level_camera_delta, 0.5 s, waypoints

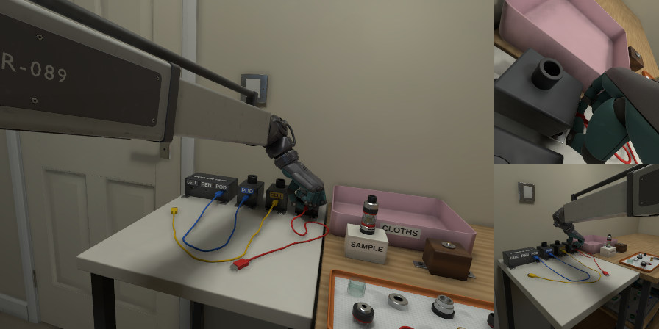R 172 283 725, -1 100 1, 92 1 -40, 0, tips 15 38 104, 19 56 103, 7 33 70, -8 29 64, -18 31 57. Base. Camera 302, 1 22 98, 100 -6 0

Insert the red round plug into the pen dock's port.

R498501499500500500501t500500500i500501500m500500500r499500500l501500501 B500500500
